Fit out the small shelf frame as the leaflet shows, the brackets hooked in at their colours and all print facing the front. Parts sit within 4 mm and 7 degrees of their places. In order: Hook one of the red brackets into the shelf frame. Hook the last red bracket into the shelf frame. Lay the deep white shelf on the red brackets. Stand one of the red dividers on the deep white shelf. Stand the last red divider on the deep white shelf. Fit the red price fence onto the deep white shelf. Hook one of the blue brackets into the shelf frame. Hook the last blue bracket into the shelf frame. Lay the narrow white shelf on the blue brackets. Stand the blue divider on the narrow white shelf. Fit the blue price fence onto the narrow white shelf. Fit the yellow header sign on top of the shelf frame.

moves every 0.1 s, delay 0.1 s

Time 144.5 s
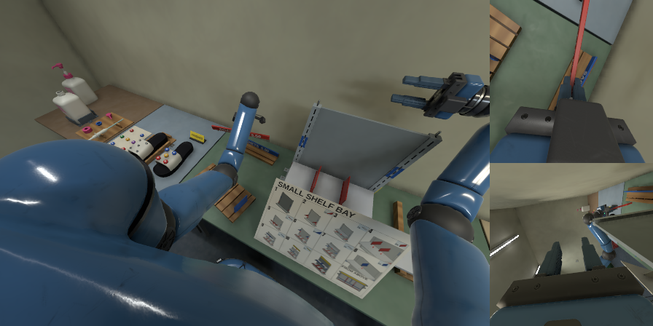C552 R603557358414507550508600500039e609596279 L488645415475593529528478594007e479625330

L499498500
L500499500501500500500
hold
hold
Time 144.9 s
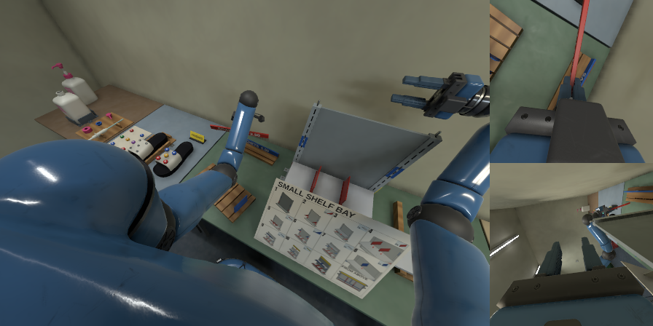C552 R603557358414507550508600500039e609596278 L487644415475592529526478594007e479625330

hold
B496497500
B490491500
B483483501
B477477501
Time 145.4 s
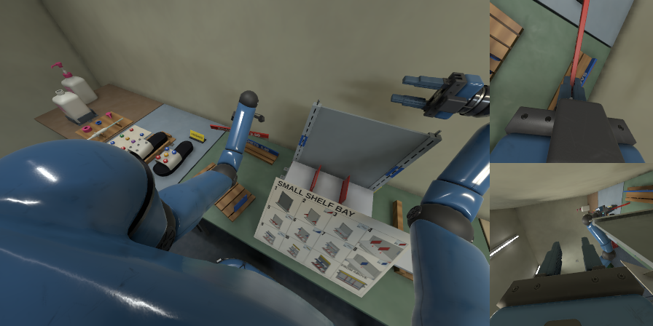C553 R603557358414507550508600499039e609596277 L488645415475592529526478594007e479625328

B470471500
B466467499
B463464500
B462463501
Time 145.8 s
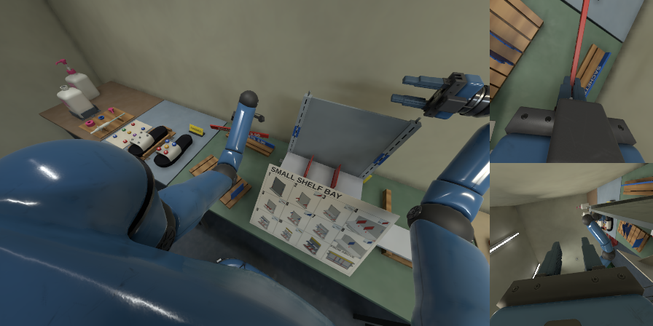C552 R603557358414507550508600500039e609596278 L487644415475592529526477594007e479625330

L500500500 B461462501
B462463500
B463464500
B467467500
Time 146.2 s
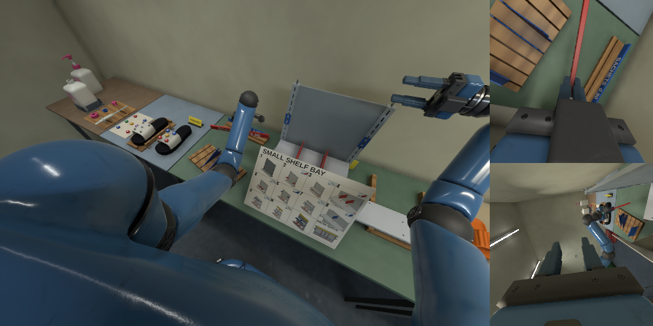C552 R603557358414507550508600500039e609596279 L488644415475592529526477594007e479625330

B471472500
B477478500
B483483500
B490490501
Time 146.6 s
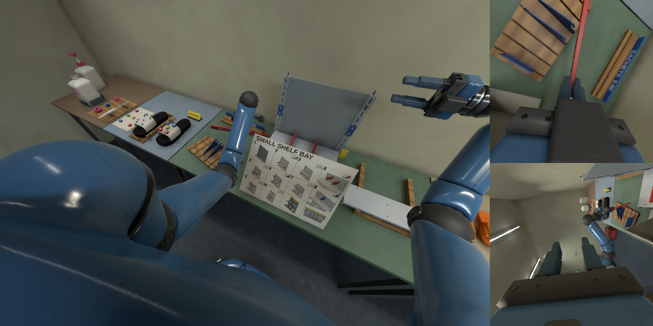C552 R603557358414507550508600500039e608596280 L487644416475592530526477594007e478625331

hold
hold
hold
hold
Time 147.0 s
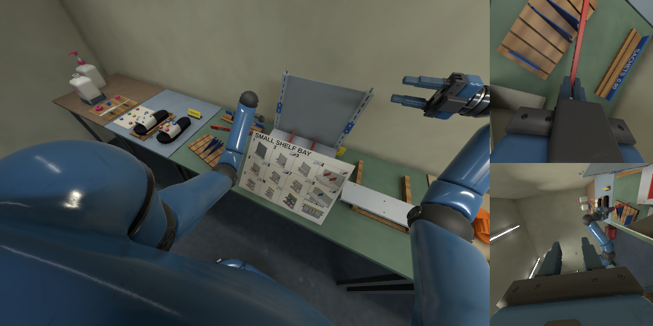C552 R603557358414507550508600500039e609596279 L488644416475592530526477594007e479625330

hold
hold
hold
hold
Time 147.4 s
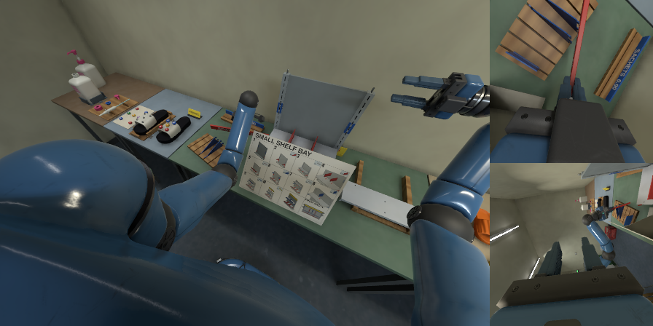C552 R603557358414507550508600500039e609596279 L488644415475592529526477594007e479625330

hold
L511497500500502500500
L524493498500504500500
L537488496501505499500
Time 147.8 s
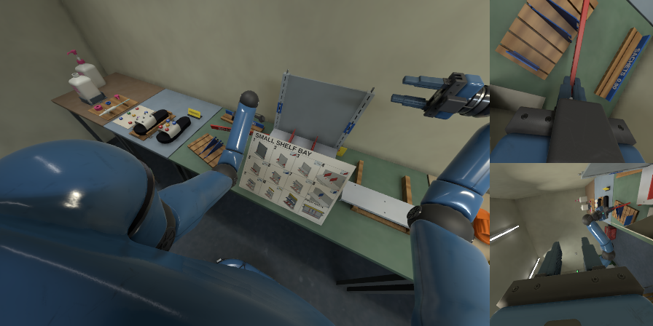C552 R603557358414507550508600500039e609596278 L490644415475592530527477593007e480624330

L546487494501506499500
L550488491501508499500
L550489489501508499500
L549492486500507500500
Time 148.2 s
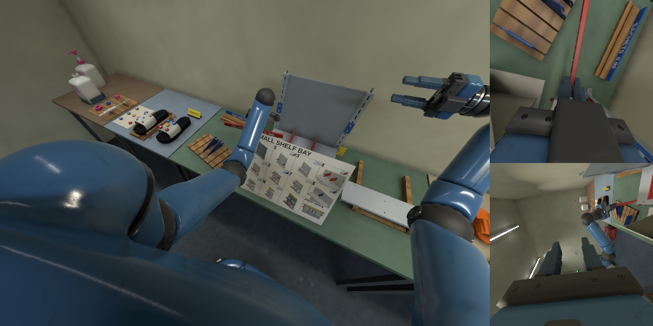C552 R603557358414507550508600500039e609596279 L508639413479592533536476590007e488621330

L548495483500507501500
L547500479500507501500
L546503476499506501500
L543506473497504502500
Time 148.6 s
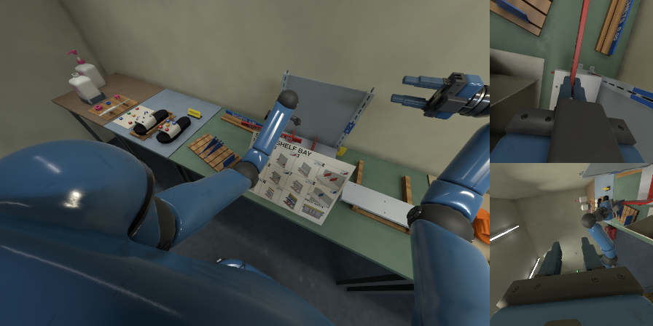C552 R603557358414507550508600500039e609596278 L530637406482592535546476586007e499618326

L541509471496503503500
L539515470495501504500
L536518471493499505500
L529518472492498505500
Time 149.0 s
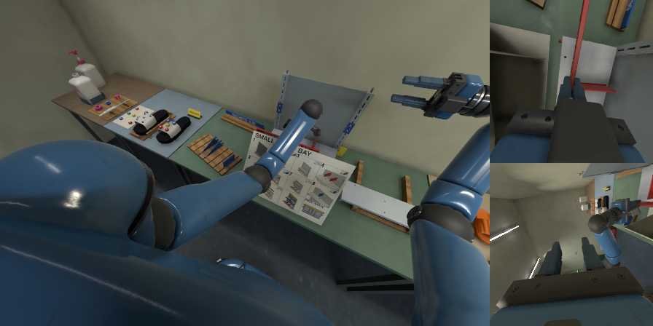C552 R603557358414507550508600500039e609596279 L548642393479593531550483585007e509615321

L520517475493497505500
L512513481494497504500
L506507487496498502500
L502502493
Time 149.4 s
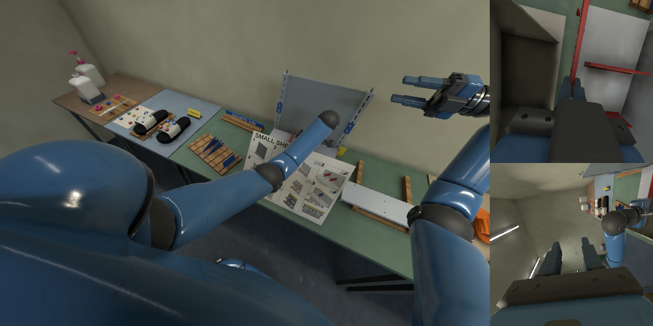C552 R603557358414507550508600500039e609596278 L558649383470593520548496588007e516608319

L500500498499500500500
hold
hold
hold
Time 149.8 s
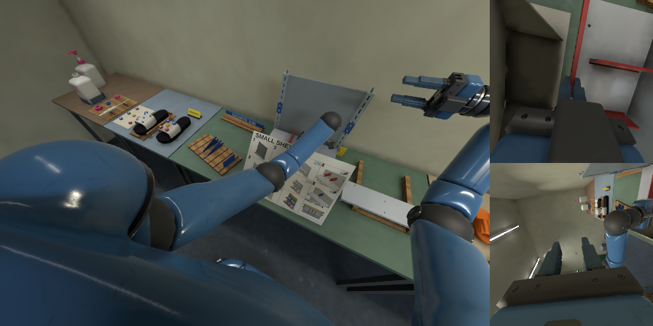C552 R603557358414507550508600500039e609596278 L559650381470594518547499588007e517608319

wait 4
L500500499
hold
L501499499
hold
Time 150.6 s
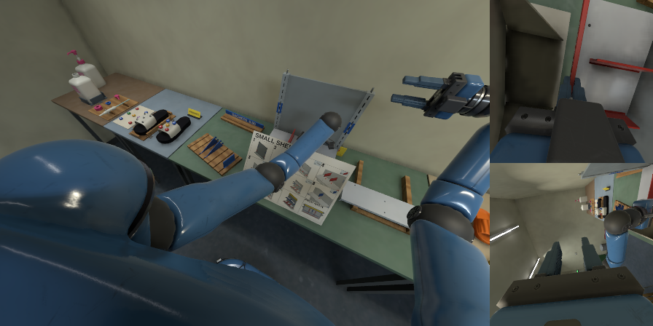C552 R603557358414507550508600500039e609596278 L558650381470594518547499588007e517608319

hold
L502501505
L504503511
L504503511
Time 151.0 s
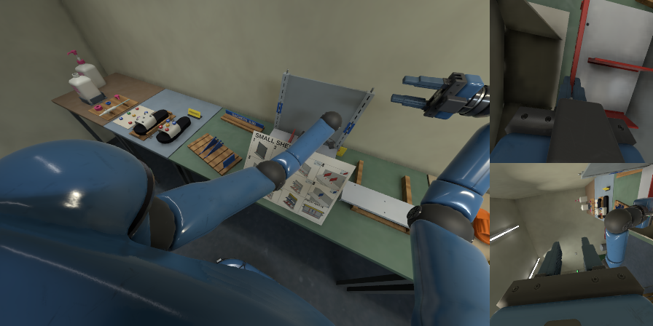C552 R603557358414507550508600500039e609596279 L559650383470594518547499588007e518606319

L503503507
L502505503
L501509501
L500510500
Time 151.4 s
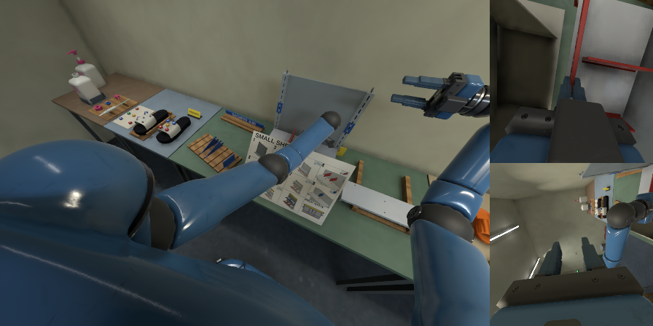C552 R603557358414507550508600500039e609596278 L560653385470594518547499588007e519601322

L500508500
hold
hold
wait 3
L500500500500501500513
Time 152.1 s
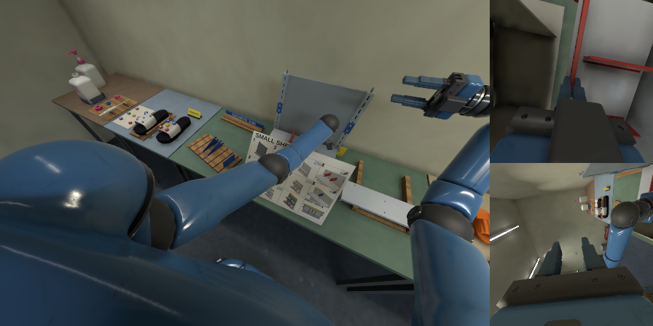C552 R603557358414507550508600500039e609596279 L561656386470594518547498588007e519601322

hold
hold
hold
hold
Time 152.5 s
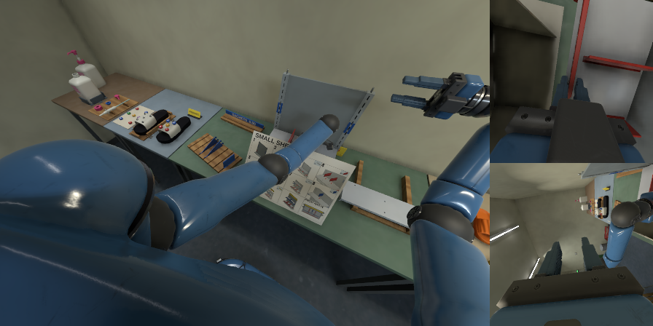C552 R603557358414507550508600500039e609596278 L561656386470594518548499588020e519601322

hold
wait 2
L501488499500500500508
L503477498
L504470497
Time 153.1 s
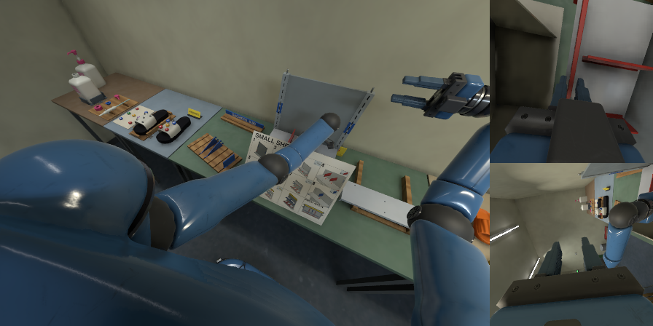C552 R603557358414507550508600500039e609596278 L561652385470594518548498588020e519601321

L503468499501500500500
L494470510503505500500
L482475522506512500500
L471483528507515500500
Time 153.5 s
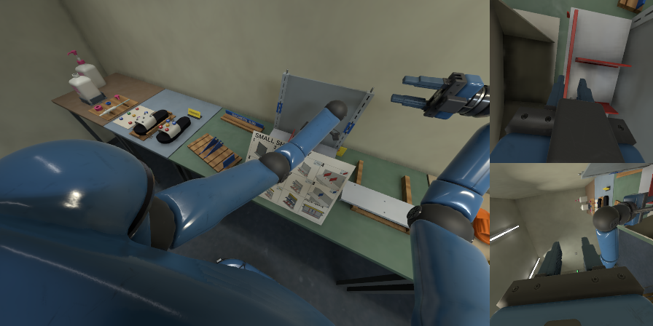C552 R603557358414507550508600500039e609596279 L560639388471593523553495585028e519599322

L465488527507516501500
L459489523507517501500
L456488519506517501500
L455488517506517501500
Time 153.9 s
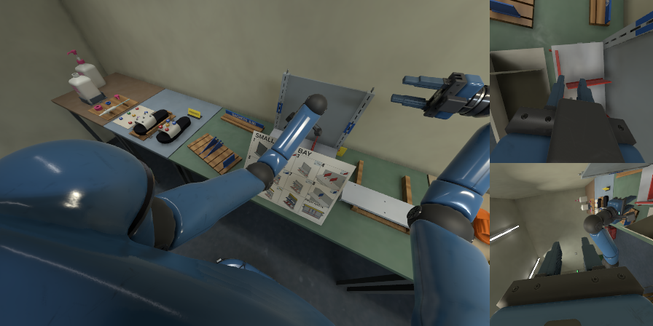C552 R603557358414507550508600500039e609596278 L544634399479590539572488568028e510612322

L455488517507517501500
L455489516507517501500
L455491515507517501500
L455495514507517502500
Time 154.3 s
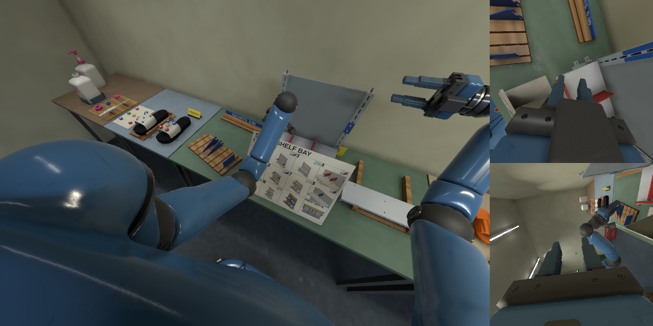C552 R603557358414507550508600500039e609596279 L524629406490585552587483545028e496624322

L456499512508516502500
L457505511508516501500
L459510510508516501500
L460513509509516501500
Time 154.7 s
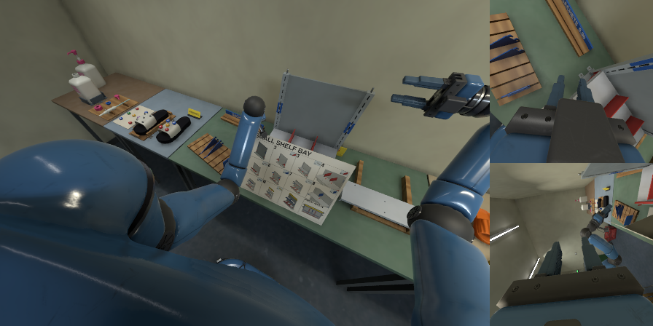C552 R603557358414507550508600500039e609596279 L505629411503578562596480520028e481634319

L460515508509516501500
L460517508509516501500
L461517507509515501500
L461517506509515501500
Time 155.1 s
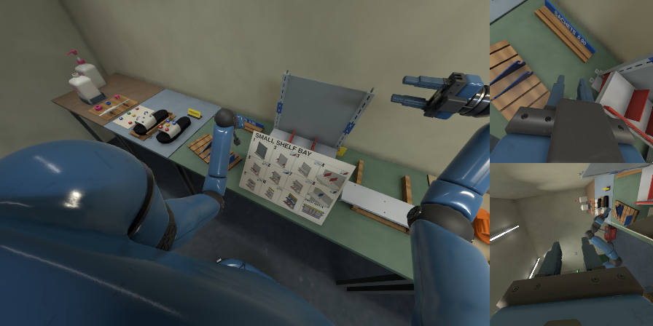C552 R603557358414507550508600500039e609596278 L486637415520568570598481490028e464643310

L461517505509516501500
L461517505510516501500
L461518505510516501500
L461518504509515501500
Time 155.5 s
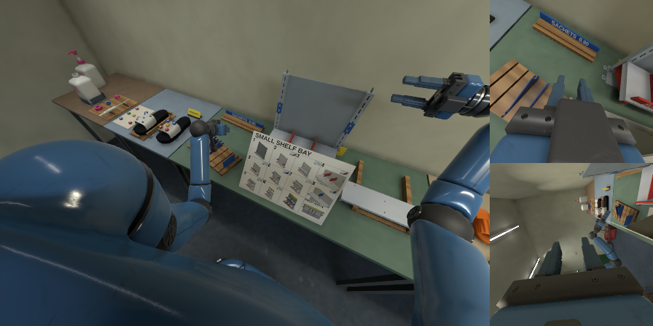C552 R603557358414507550508600500039e609596279 L471644418535559572593485467028e456646305

L461517504509515501500
L462517503510516501500
L462517503510515501500
L466516502509513501500
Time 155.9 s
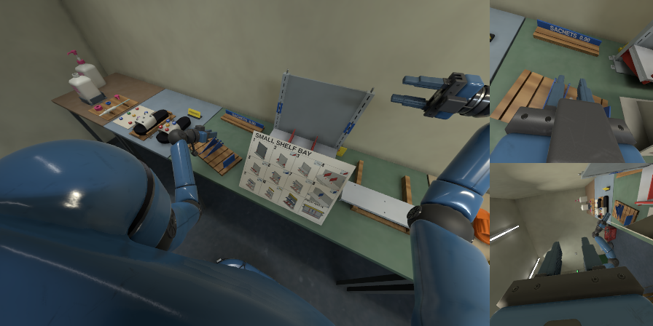C552 R603557358414507550508600500039e609596279 L451653419553549570582493443028e444645305

L472512501507511501500
L481508500505508500500
L488505500503505500500
L495503500502502501500
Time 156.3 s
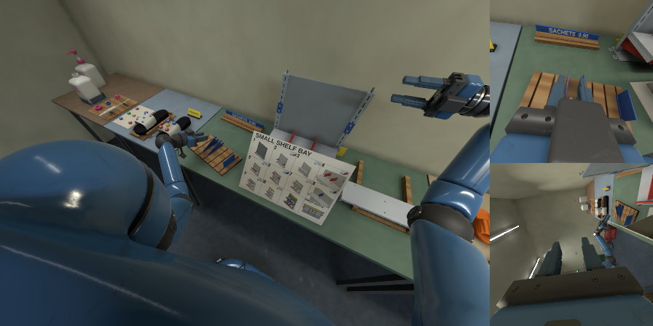C552 R603557358414507550508600500039e609596278 L443657419561543566574498433028e439643308

L499500500
L500500500500500500500
hold
hold
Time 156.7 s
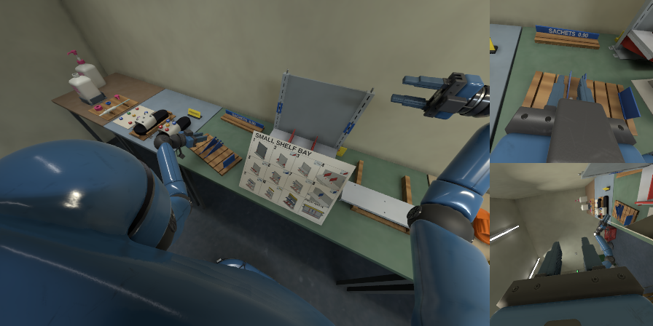C552 R603557358414507550508600500039e609596279 L441658420562543566573500432028e438642309

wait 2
L505508503499500500500
L509517507
L511521509
L510522509
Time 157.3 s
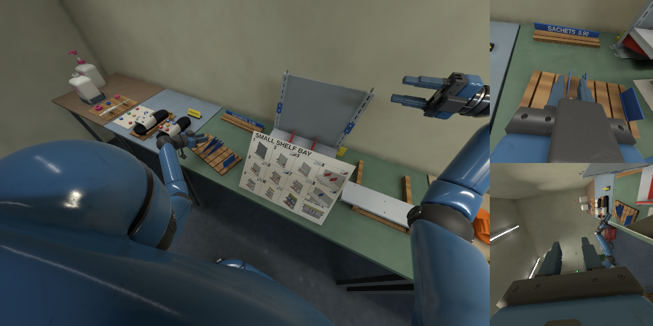C552 R603557358414507550508600500039e609596279 L444662422562543566573499432028e439642310

L510521509
L509520509
L506516507
L504511505
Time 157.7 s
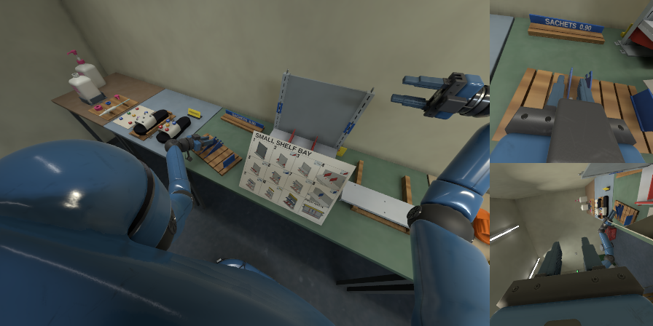C552 R603557358414507550508600500039e609596278 L448671425562543566573499432028e440640312

L502505502
L501501501
hold
hold
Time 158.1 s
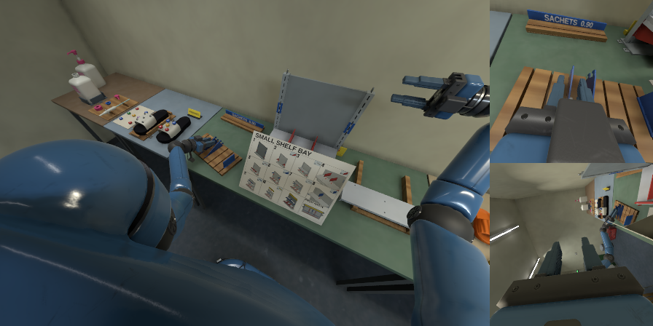C552 R603557358414507550508600500039e609596278 L449674427562543566573499432028e440640313

L499499499499500500472
hold
L500500500500500500500
L500500500
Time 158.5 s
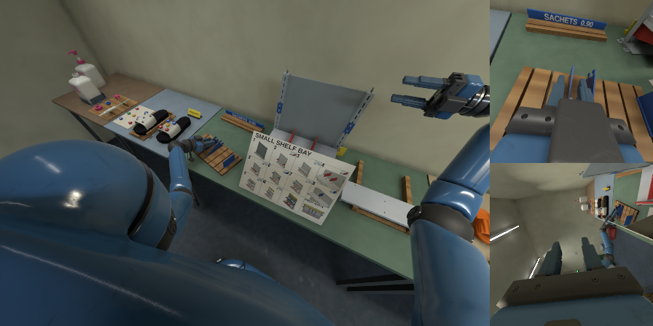C552 R603557358414507550508600500039e609596278 L449674427562544565573499432021e440640314

hold
hold
hold
hold
R508491497501502499500 L500488500
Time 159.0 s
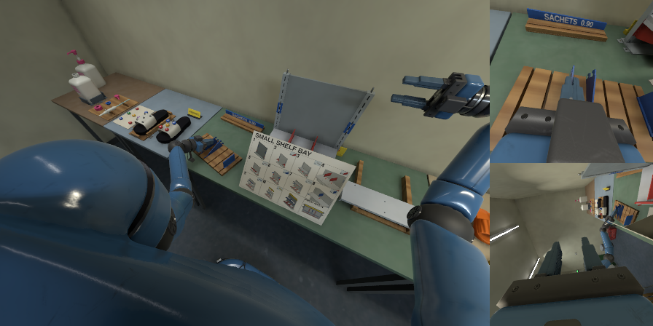C552 R603557358414507550508600500039e609596278 L449674427562544565573499432002e440640314

R517482495501503499500 L500476500501500500500
R524476493501504499500 L506467500
R525476492501504499500 L514463500500499500500
R520481494501504499500 L526461500498499501500
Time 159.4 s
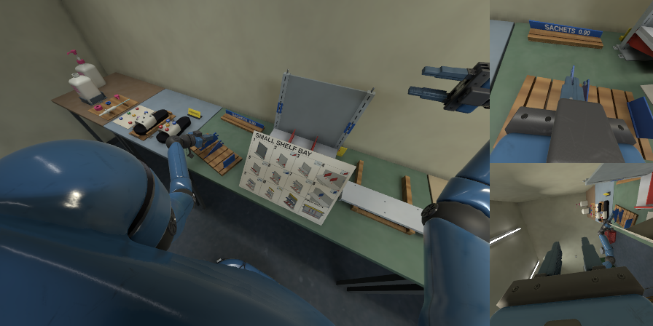C552 R612548356417507555510600501039e614588277 L452661427561544566574499433002e441641313

R511488497 L536464498497499502500
R505494499501501500500 L542469497497499503500
L545473495497499503500
L547475494496499503500
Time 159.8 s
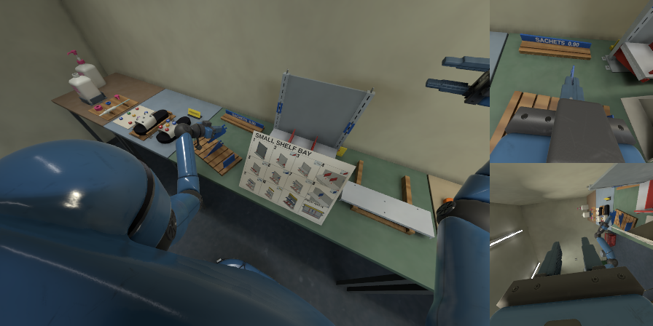C552 R615545355418507557510599502039e616586276 L467649426558549565575499434002e447642312

R500500499 L548476492496499503500
L548476492496499503500
L548478492496498502500
L548478492496498502500
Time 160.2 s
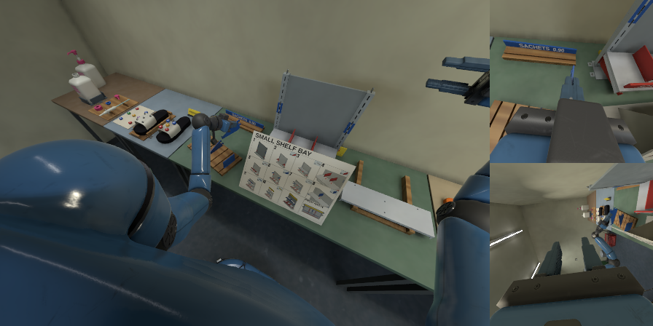C552 R615545355418507557510599502039e616586276 L488638423554555563577499436002e455641314

L547478491497499503500
L547479490497499503500
L548479490496499503500
L549480489496499503500
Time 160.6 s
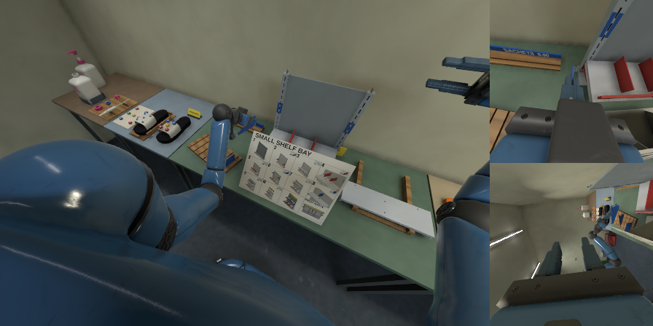C552 R615545355418507557510599502039e616586276 L512628419550562561578498438002e469637319

L549481488497498502500
L549483487497498502500
L549486485497498502500
L549489484497498502500
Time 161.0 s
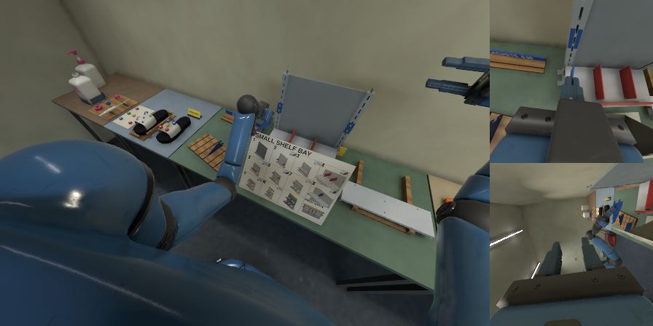C552 R615545355418507557510599502039e616586276 L531622414546566560580498440002e478633321

L549491483497498502500
L550493482498498502500
L550495482498497502500
L550495482498497502500
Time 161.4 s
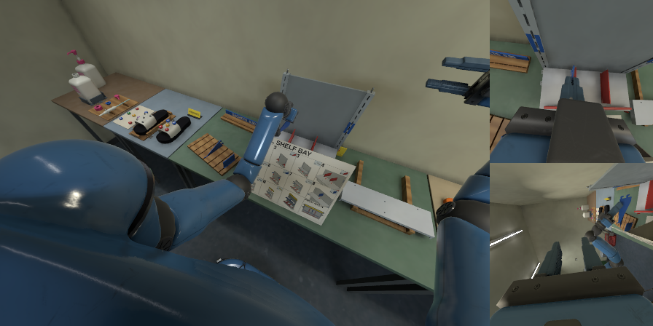C552 R615545355418507557510599502039e616586276 L553618407542570558582499443002e492628321

L550495482498498501500
L550496481498498501500
L549496481498497502500
L550495481498497502500
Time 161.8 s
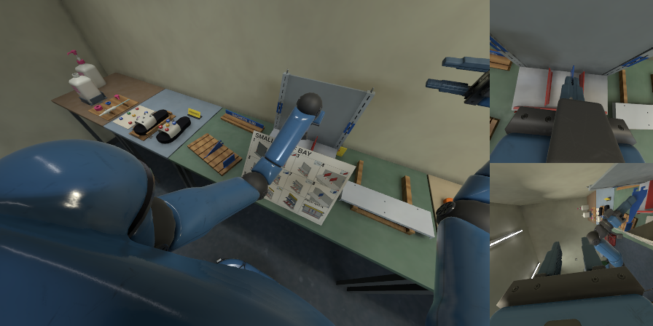C552 R615545355418507557510599502039e616586276 L575617399537573558585499447002e505621318

L550495482498498501500
L550496482498498501500
L548496482499498501500
L544496485499498501500
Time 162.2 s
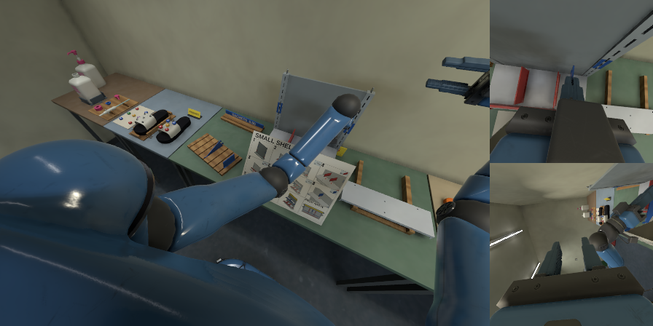C552 R615545355418507557510599502039e616586276 L597615391533575557587500450002e519609315

L537496488499498500500
L526497493
L515498496
L506499499500500500500
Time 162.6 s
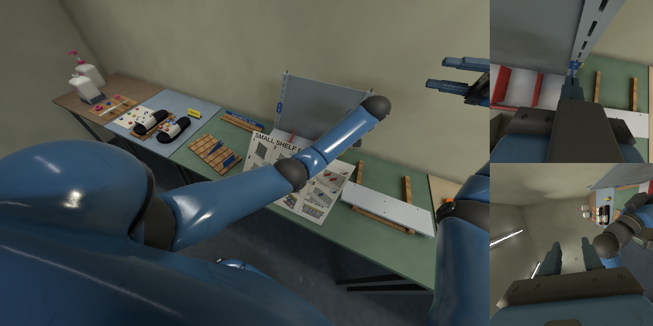C552 R615545355418507557510599502039e616586276 L612615387531576557588500452002e529595312

hold
L499499500
hold
hold
hold
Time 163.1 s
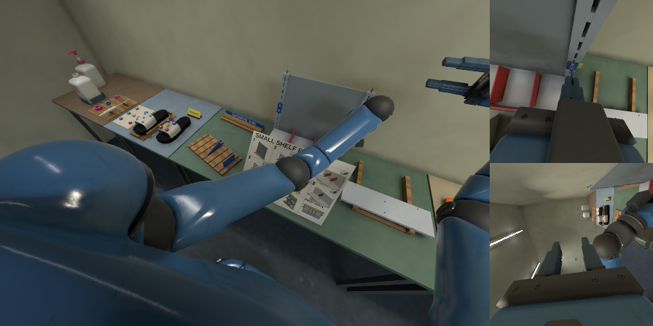C552 R615545355418507557510599502039e616586276 L613614387531576557588500452002e530593312

hold
L501502504
L503504508499500501500
L504502508
L503500505
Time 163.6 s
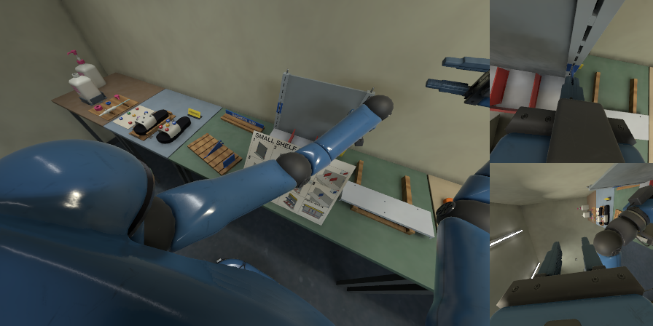C552 R615545355418507557510599502039e616586276 L614616389530577557588500453002e530590313

L501500502
hold
hold
L501499503
L503499505
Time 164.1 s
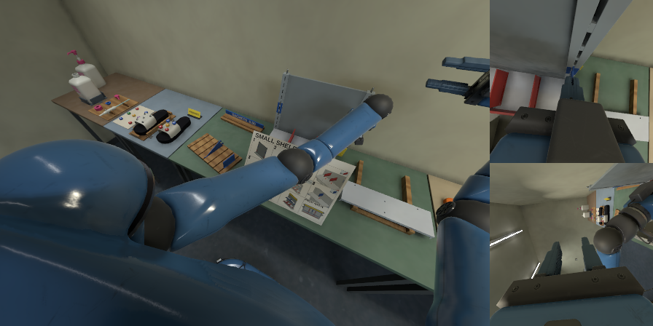C552 R615545355418507557510599502039e616586276 L614616390530577556588500452002e531586314

L503498505
L502500503
L500503501
L500505500
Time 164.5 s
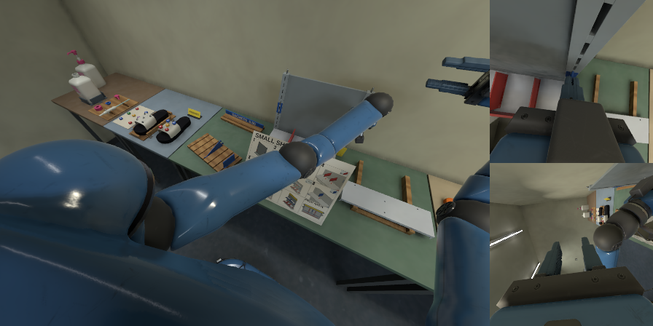C552 R615545355418507557510599502039e616586276 L615616392530577556588500452002e531582315

L500506500
L500505500
hold
hold
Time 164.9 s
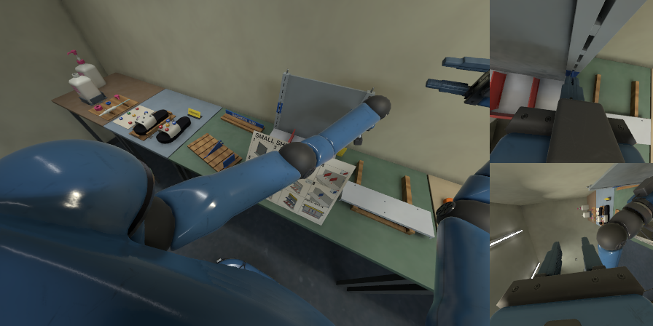C552 R615545355418507557510599502039e616586276 L615618392530577556588500452002e531583315

hold
L500501500500500500518
hold
hold
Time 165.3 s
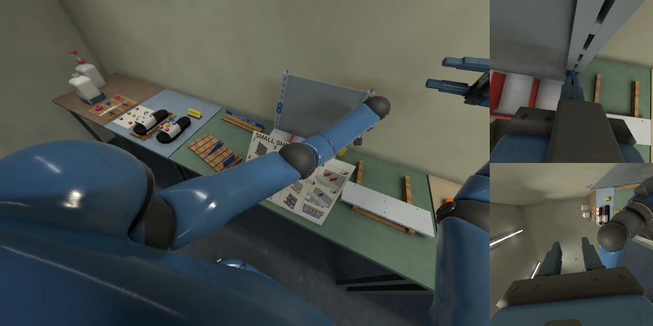C552 R615545355418507557510599502039e616586276 L616618392530576557588500452002e531583315

hold
hold
hold
L499499499
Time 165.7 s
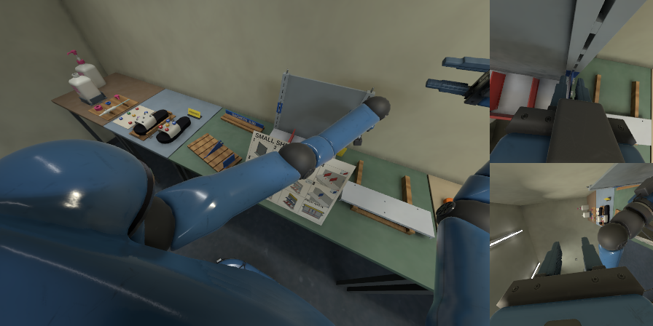C552 R615545355418507557510599502039e616586276 L615619392530577557588500452020e531583315

hold
hold
hold
L498489497500500500508
L496478493
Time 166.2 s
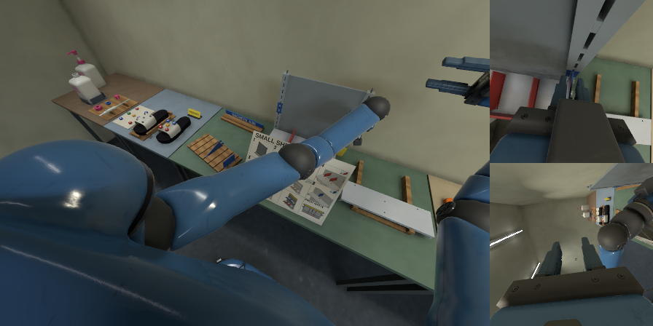C552 R615545355418507557510599502039e616586276 L615619392530577557588500452020e531583315

L494471490
L490469490500500499500
L477477496501500499500
L462488503501501499500
